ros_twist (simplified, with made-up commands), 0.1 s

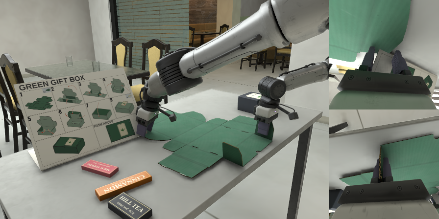R 417 -48 35, 4 7 -100, -33 94 5, 2. L 681 342 30, 22 18 -96, -61 79 0, 45. Base. Camera -226 707 458, 84 -43 -33, -46 -89 -3

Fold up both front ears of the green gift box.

right_twist: {linear: {x: 0.000, y: 0.000, z: 0.000}, angular: {x: 0.00, y: 0.00, z: 0.00}}
right_gripper: {position: 0.003}
left_twist: {linear: {x: 0.000, y: 0.000, z: 0.000}, angular: {x: 0.00, y: 0.00, z: 0.00}}
left_gripper: {position: 0.043}
cmd_vel: {linear: {x: 0.000, y: 0.000}, angular: {z: 0.00}}
